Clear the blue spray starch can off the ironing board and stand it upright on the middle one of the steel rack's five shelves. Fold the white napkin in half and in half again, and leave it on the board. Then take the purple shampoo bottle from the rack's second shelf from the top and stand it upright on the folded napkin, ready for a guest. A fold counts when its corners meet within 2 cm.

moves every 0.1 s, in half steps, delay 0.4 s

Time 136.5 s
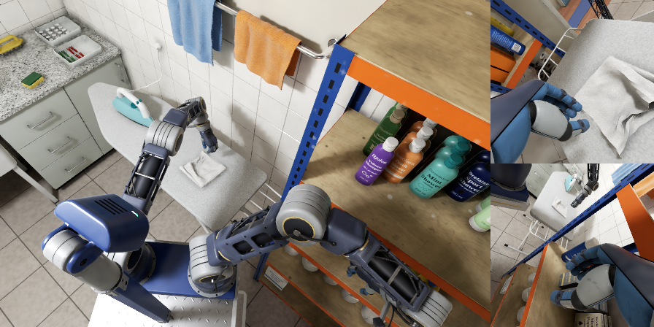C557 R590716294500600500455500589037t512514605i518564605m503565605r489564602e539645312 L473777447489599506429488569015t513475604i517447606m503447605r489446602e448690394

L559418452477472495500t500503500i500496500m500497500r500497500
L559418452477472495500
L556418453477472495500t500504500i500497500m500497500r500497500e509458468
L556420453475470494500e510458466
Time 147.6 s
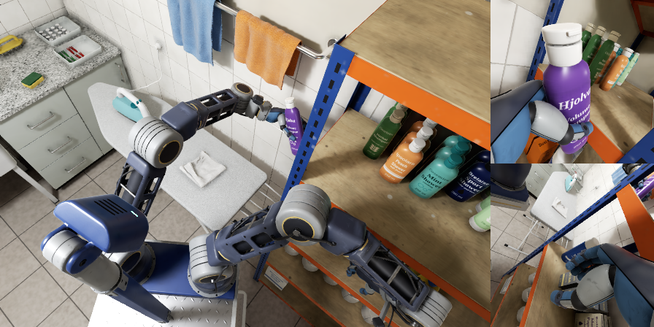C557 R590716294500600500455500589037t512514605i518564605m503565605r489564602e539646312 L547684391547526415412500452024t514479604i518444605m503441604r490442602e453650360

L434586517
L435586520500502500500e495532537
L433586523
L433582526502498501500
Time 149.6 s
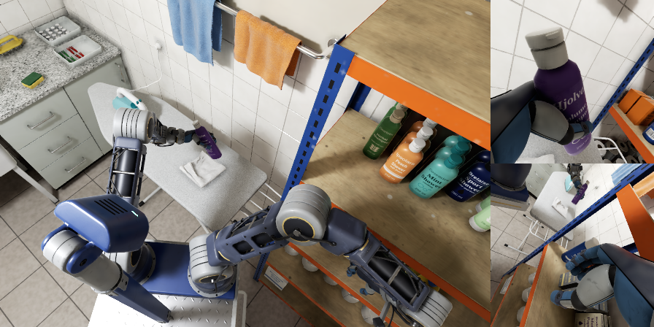C557 R590716294500600500455500589037t512514605i518564605m503565605r489564602e539646312 L477756437583529452450499413023t516479604i517444605m503441605r489443602e427678392

L499530497t502481495m501506498r500501500
L499522497502498501500
L499512497
hold
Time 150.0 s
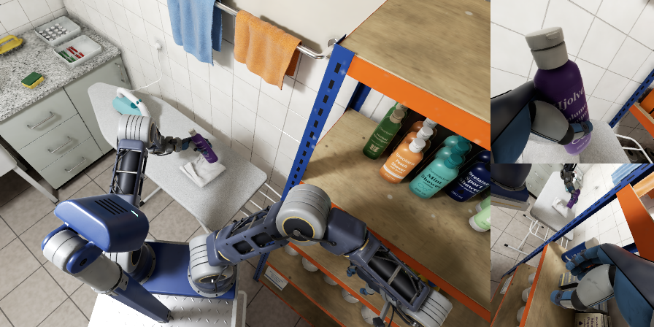C557 R590716294500600500455500589037t512514605i518564605m503565605r489564602e539646312 L473775441586529459457499410023t516479604i517444605m503441605r489443602e425694399

hold
hold
hold
L500496500
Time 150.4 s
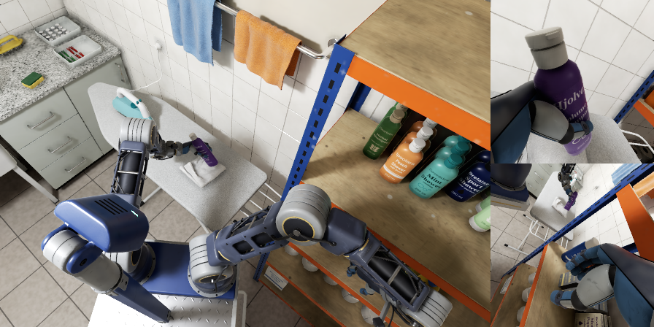C557 R590716294500600500455500589037t512514605i518564605m503565605r489564602e539646312 L473779441587529460458499409023t516479604i517444605m503441605r489443602e424696400

L503496499
hold
hold
hold
L498498499502500504500
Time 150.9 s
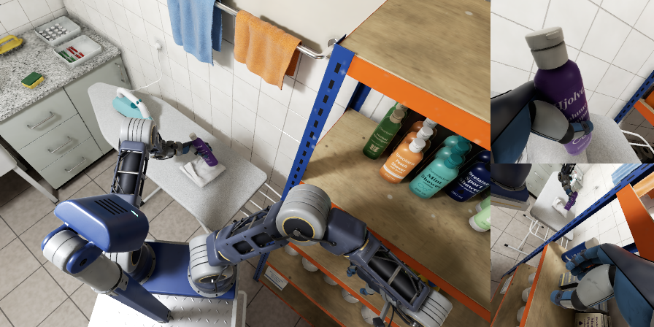C557 R590716294500600500455500589037t512514605i518564605m503565605r489564602e539646312 L473779441587529459458499409023t516479604i517444605m503442605r489443602e425696400

L499500497506500509500
L502502497511500516500
L504504498512500522500
L505504496513500525500
L505504496514500526500e535472487
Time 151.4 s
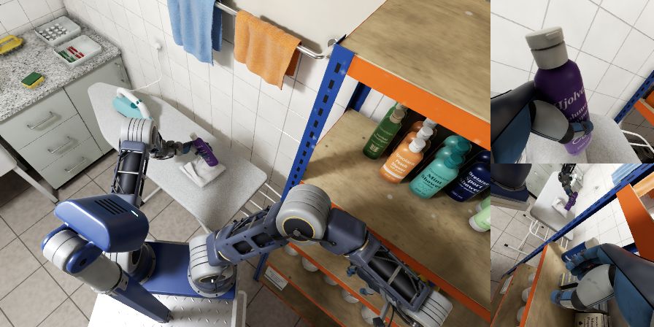C557 R590716294500600500455500589037t512514605i518564605m503565605r489564602e539646312 L473779441586531460458500409023t517479604i517444605m503442605r489443602e425695400

L505506496517500525500
L505506496517500525500
L505506496514500526500
L505504496514500526500
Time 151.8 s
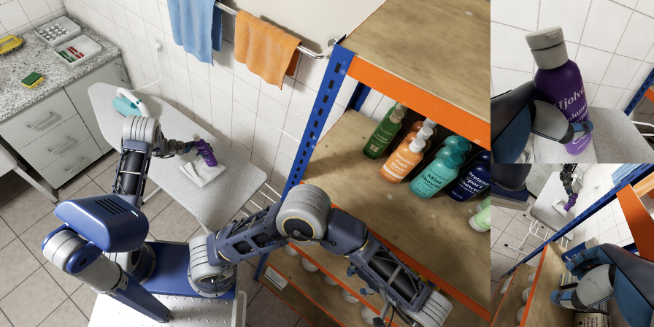C557 R590716294500600500455500589037t512514605i518564605m503565605r489564602e539646312 L474781441580548463458501409023t517479604i517444605m503442605r489443602e431689397

L505504496514500526500
L505504496514500523500
L505504496511500516500
L502502497507500512500
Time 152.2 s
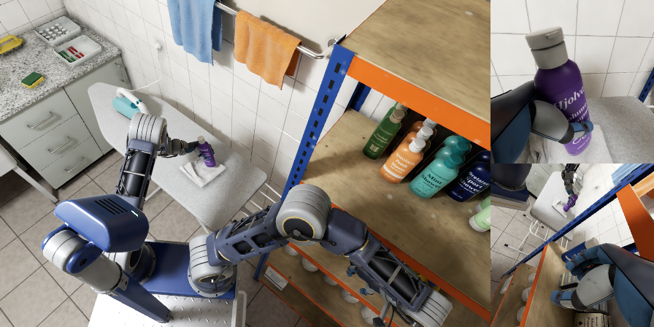C557 R590716294500600500455500589037t512514605i518564605m503565605r489564602e539646312 L475784441569566470457503410023t517479604i517444605m503442605r489443602e438684394

L501498498503500507500
L498498499
hold
hold
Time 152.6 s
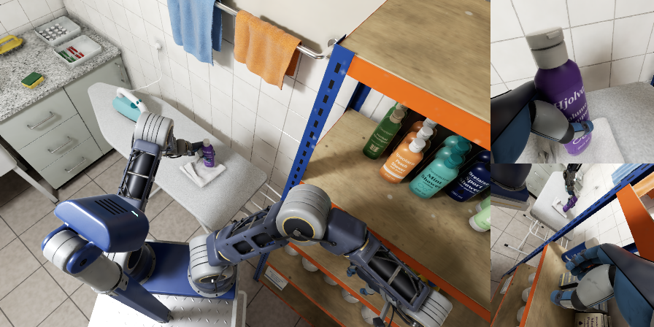C557 R590716294500600500455500589037t512514605i518564605m503565605r489564602e539646312 L476786440558578477457505410023t517479604i517444605m503442605r489443602e442681391

L499502497
L498510496
L498512496
L497510498
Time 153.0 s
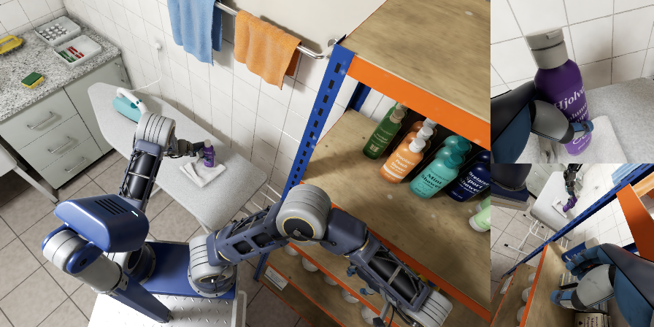C557 R590716294500600500455500589037t512514605i518564605m503565605r489564602e539646312 L476786441556580477457505410023t517479604i517444605m503442605r489443602e443681391

L498504499
L498500499
hold
hold
